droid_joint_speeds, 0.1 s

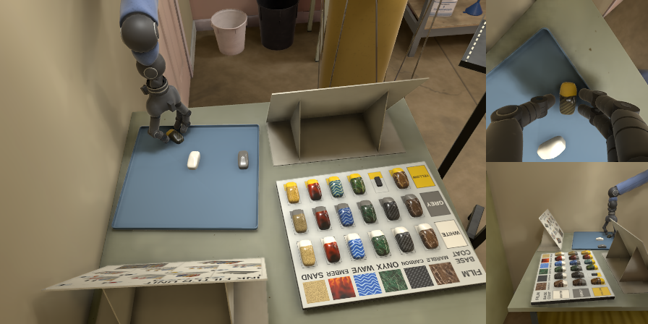R joints 90 85 -115 92 -65 -1 -41, 538 -785 35, 0 0 -100, -73 68 0, 41, tips 0 -32 177, 15 31 178, -15 31 178. Torso joints 868. Base. Camera 1342 -519 886, -61 -4 -79, 2 100 -6

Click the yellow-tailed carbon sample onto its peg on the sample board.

[-0.04, -0.02, -0.01, -0.01, 0.04, 0.00, 0.01, 0.73, 0.000, 0.000, 0.000, 0.000, 0.000, 0.000, 0.000, 0.000, 0.000, 0.000, 0.000, 0.000, 0.00]
